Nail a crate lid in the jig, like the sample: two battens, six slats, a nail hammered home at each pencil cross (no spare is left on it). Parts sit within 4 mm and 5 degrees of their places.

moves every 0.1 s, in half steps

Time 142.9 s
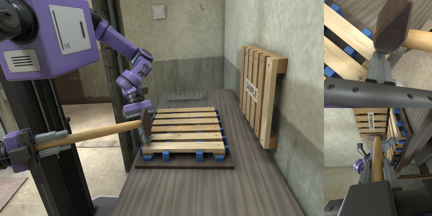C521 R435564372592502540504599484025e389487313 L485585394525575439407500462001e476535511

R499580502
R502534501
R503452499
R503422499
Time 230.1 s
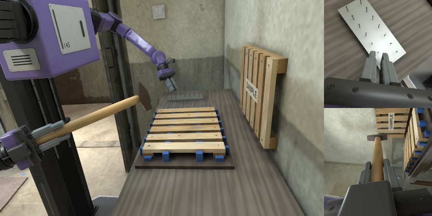C521 R436557373591481537524597494025e390494313 L514587536535581454421500439013e433487578

R558506508498504503500e501494498
R561506510498502506500e500494500
R561504513499500504500e497494501
R559504516499500504500e497494501
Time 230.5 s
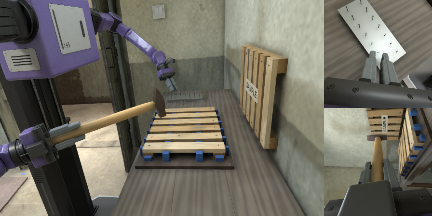C521 R446560375592488537517598491025e392494313 L514587536535581454421500439013e433487578

R558502518499500504500e494496501
R554500520499500504500e494496501
R551496521499500504500e494496501
R547494520501498503500e493496503
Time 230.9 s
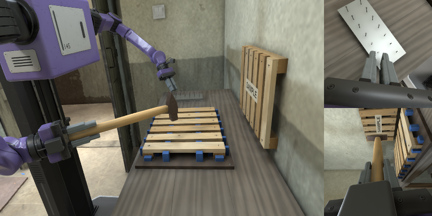C521 R455561379592495538510599489025e393494312 L514587536535581454421500439013e432487578

R541492518499498502500e493496503 Le503496499
R533492515500498500500e493496503
R527492514500498500500e494496501
R522492510501498498500e496496502
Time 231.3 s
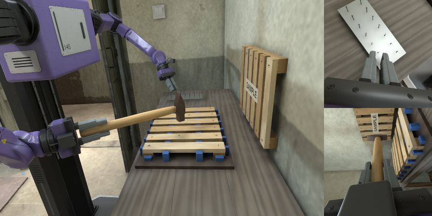C521 R460562382592499539506599488025e393495313 L514587536535581454421500439013e432487578

R516490508e497494501
R509490504e499492502
Re500494500
Re502492501
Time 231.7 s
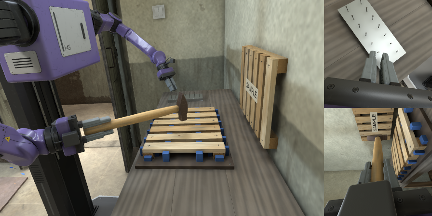C521 R462561383592500540506599488025e392496313 L514587536535581454421500439013e432487578

Re502492501
Re502492501
Re502490501
Re502490501
Re431506513
Re432508514
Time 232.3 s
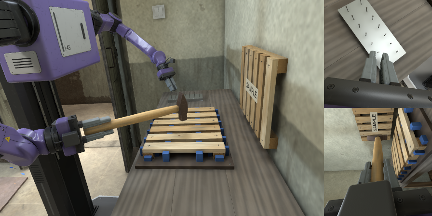C521 R462561383592500540506599488025e391496313 L514587536535581454421500439013e432487578

hold
R498492503503500495500
R504498512502502497500
R515504532501506496500
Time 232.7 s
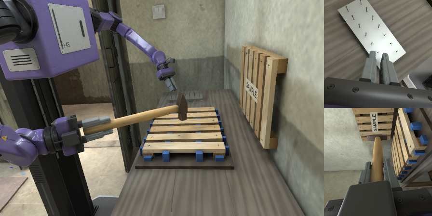C521 R462561383592500540505599488025e385497314 L514587537535581454421500439013e433486578

R523508555502508494500
R528510570503510492500
R532510577505510493500
R534512579503510495500
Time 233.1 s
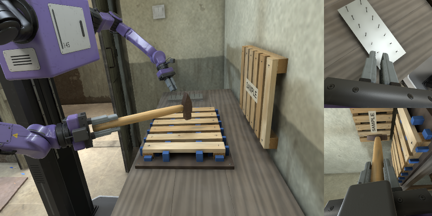C521 R466563392594500535505599487025e372511323 L513587536535581454421500439013e433486578

R530510566503508495500
R518504544502506494500e485556540
hold
R502496508
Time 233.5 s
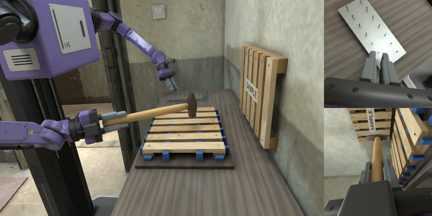C521 R470565400595500532504599488025e368522331 L514587537535581454421500439013e433486578

hold
hold
R500534500
R500566500
